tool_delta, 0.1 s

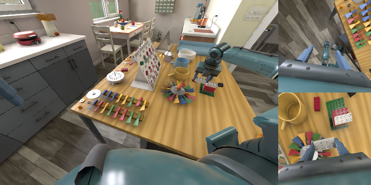R 399 361 501, 16 95 28, 88 -1 -48, 63. L -345 178 140, -2 100 0, 90 2 43, 73. Base. Head -20 44. Camera 1299, 0 69 72, 100 0 0

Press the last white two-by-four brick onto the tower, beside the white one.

R544531513500501499490 B500500500 E501500
